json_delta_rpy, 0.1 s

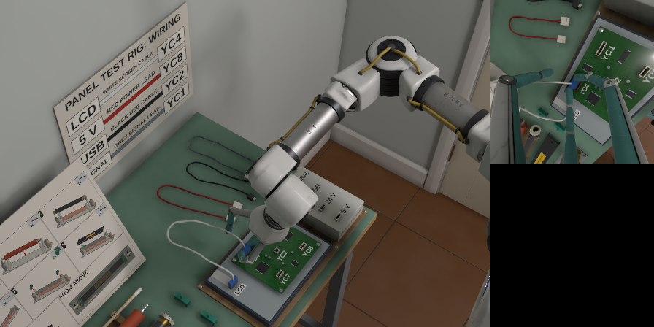R 543 -53 58, 38 -7 -92, -90 19 -38, 42, tips 0 -51 199, 15 1 201, -16 2 201. Base. Camera 142 731 1437, 29 -56 -78, -89 -46 0

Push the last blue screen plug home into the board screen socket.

{"arm": {"position": {"x": 1.0, "y": 0.4, "z": -0.4}, "rotation": {"roll": 0.6, "pitch": 4.0, "yaw": 0.0}, "grip": 0.16}}
